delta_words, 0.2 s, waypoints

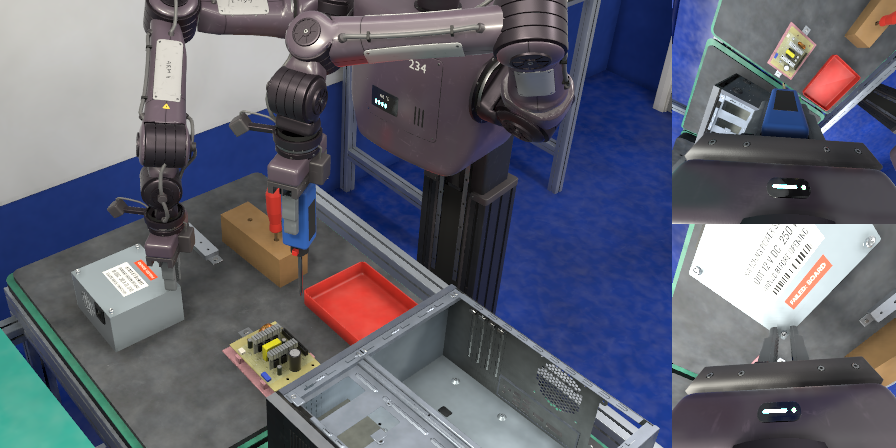R -275 1084 1246, 0 100 0, 13 0 99, 16. L -41 826 1096, 0 100 0, 37 0 93, 42. Base. Camera 1183, 1 61 79, 100 -2 0

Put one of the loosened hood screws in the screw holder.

R right 0 close 16 L up 1 tipaway 0 close 10 B500500500
